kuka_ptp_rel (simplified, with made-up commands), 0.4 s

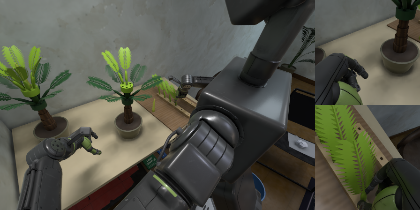R joints 2 56 -25 118 23 -89 112, 373 -361 75, 9 24 -97, 32 -93 -20, 4, tips 15 32 124, 16 59 126, 7 44 69, -10 40 62, -21 40 56. L joints 21 75 -34 111 105 -47 -4, 395 252 208, -23 -44 -87, -88 47 -1, 40, tips 15 -9 124, 15 -85 125, 7 -43 74, -10 -40 66, -21 -39 59. Torso joints 447. Base. Camera 28 416 745, 40 -64 -66, -80 -60 9

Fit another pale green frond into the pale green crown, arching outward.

R: PTP_REL {A1 0.40, A2 -0.32, A3 -0.18, A4 -0.33, A5 -0.10, A6 -0.09, A7 -0.20}
R: GRIP(5.2)
R: SET_index({index_x 0.3, index_y 2.9, index_z -1.0})
R: SET_middle({middle_x 0.0, middle_y 0.1, middle_z 1.0})
R: SET_ring({ring_x 0.0, ring_y 0.0, ring_z 0.9})
R: SET_little({little_x -0.2, little_y -0.1, little_z 1.0})
L: GRIP(40.4)
